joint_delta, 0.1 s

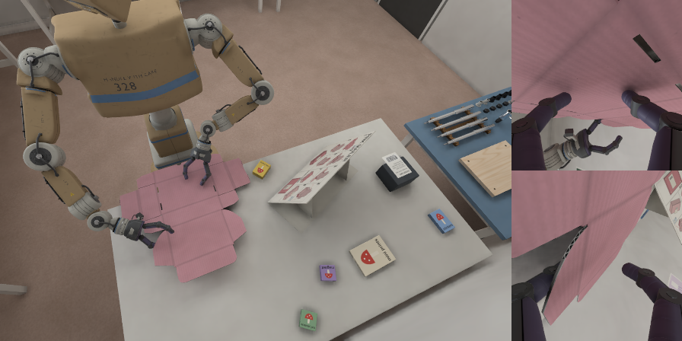R joints 60 23 -100 45 7 29 37, 586 -105 64, 49 79 -38, -30 56 77, 60, tips 0 -39 146, 0 38 146. L joints 55 34 -112 112 10 -45 -24, 359 53 23, 53 -52 -67, 70 71 0, 60, tips 0 38 146, 0 -39 147. Torso joints 519. Base. Camera 918 99 1023, -44 20 -88, 37 93 2

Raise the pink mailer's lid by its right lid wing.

R511507490514498504488500t500500500i500500500 L486491497472514515493501t500500500i500500500 B500500500
